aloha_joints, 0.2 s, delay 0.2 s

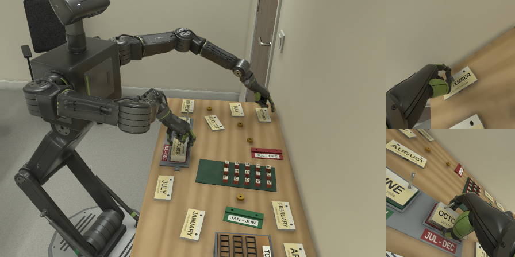R joints 92 1 -109 112 47 -79 103, 371 104 42, 2 -4 -100, 95 32 1, 55, tips 15 11 125, 24 81 126, 7 81 125, -10 42 56, -22 42 51. L joints 89 61 -108 65 75 -40 38, 592 525 33, 0 -1 -100, -92 -38 1, 0, tips 32 -78 94, 28 -110 121, 5 -41 64, -10 -37 58, -22 -37 55. Torso joints 418. Base. Camera 830 -966 880, -30 78 -55, 93 37 3
[1.554, 1.073, -1.892, 1.136, 1.313, -0.706, 0.663, 0.00, 0.032, -0.078, 0.094, 0.028, -0.110, 0.121, 0.005, -0.041, 0.064, -0.010, -0.037, 0.058, -0.022, -0.037, 0.055, 1.612, 0.009, -1.907, 1.960, 0.813, -1.384, 1.799, 0.57, 0.015, 0.011, 0.125, 0.024, 0.081, 0.126, 0.007, 0.081, 0.125, -0.010, 0.042, 0.056, -0.022, 0.042, 0.051, 0.418, 0.000, 0.000, 0.000]

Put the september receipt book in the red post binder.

[1.545, 1.019, -1.871, 1.075, 1.333, -0.720, 0.643, 0.00, 0.032, -0.078, 0.094, 0.029, -0.110, 0.121, 0.005, -0.041, 0.064, -0.010, -0.037, 0.058, -0.022, -0.038, 0.055, 1.671, 0.050, -1.835, 2.007, 0.892, -1.419, 1.765, 0.76, 0.015, 0.003, 0.125, 0.024, 0.091, 0.126, 0.007, 0.090, 0.125, -0.010, 0.040, 0.064, -0.021, 0.039, 0.057, 0.418, 0.000, 0.000, 0.000]
